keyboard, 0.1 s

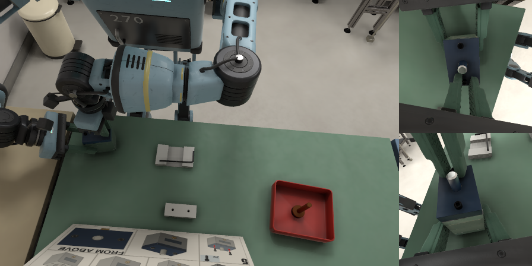R -259 709 336, 81 57 14, 17 0 -99, 48. L -211 655 346, 1 100 -2, 15 1 99, 13. Base. Camera 740, 5 89 46, 100 -5 0

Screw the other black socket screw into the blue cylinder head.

R> x10 L> q13
